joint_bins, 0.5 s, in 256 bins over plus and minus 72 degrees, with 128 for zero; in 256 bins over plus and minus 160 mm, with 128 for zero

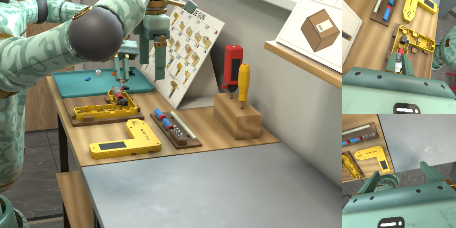R joints 146 57 -100 115 -106 128 -167, 440 -262 261, 0 1 -100, 0 -100 -1, 110. L joints 95 67 -82 108 -81 80 -72, 486 212 87, -8 -66 -75, -98 -7 17, 17. Torso joints 179. Base. Camera 95 -1418 616, 30 88 -36, 95 -32 2

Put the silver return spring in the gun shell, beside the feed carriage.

128 128 128 128 128 128 128 255 116 123 128 129 149 109 121 32 128 128 128 128
